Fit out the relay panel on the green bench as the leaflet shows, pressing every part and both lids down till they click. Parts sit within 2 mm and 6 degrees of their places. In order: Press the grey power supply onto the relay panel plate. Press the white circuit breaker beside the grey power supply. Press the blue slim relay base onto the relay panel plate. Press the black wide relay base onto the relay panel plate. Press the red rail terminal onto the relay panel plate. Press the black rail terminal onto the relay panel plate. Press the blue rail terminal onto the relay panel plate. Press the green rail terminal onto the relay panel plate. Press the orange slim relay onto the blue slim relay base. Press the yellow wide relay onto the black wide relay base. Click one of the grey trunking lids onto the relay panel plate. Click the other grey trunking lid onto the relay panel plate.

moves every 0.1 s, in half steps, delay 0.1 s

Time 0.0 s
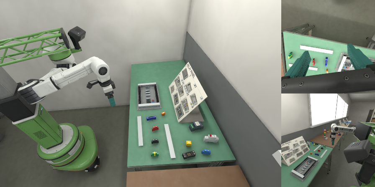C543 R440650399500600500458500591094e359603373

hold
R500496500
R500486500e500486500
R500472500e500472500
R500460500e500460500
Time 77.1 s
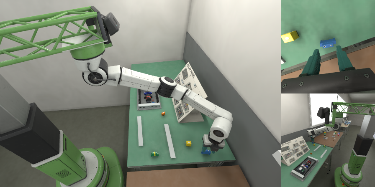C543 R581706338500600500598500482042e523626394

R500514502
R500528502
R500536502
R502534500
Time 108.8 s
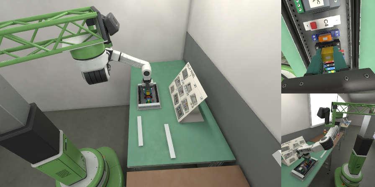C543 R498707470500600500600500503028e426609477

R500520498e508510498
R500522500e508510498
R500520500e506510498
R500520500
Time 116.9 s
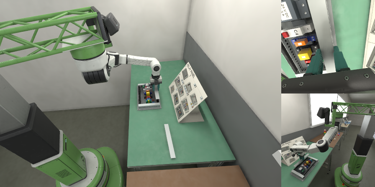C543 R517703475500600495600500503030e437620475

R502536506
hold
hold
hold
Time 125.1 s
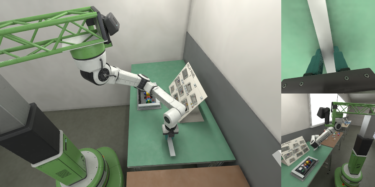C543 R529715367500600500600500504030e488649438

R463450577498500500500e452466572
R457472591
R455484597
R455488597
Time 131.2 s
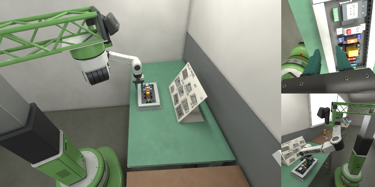C543 R481694480500600500600500503039e405602473

R530430559500500500540e524470513
R530442557500500500540e520490509
R524456547500500500534e514506504
R515472529e514500504
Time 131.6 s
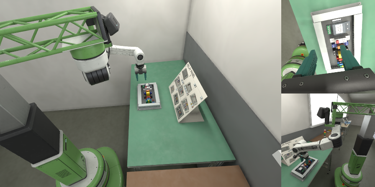C543 R487681492500600500600500503069e409599475

R508486512e506498502
Re500500500
hold
hold
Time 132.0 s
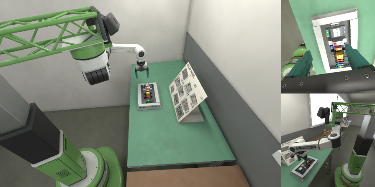C543 R488679493500600500600500503085e410599475

hold
hold
hold
hold
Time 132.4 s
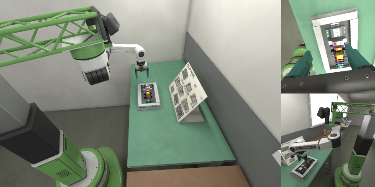C543 R488679493500600500600500503085e410599475

hold
hold
hold
hold
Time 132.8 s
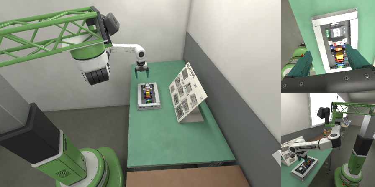C543 R488679493500600500600500503085e410599475

done
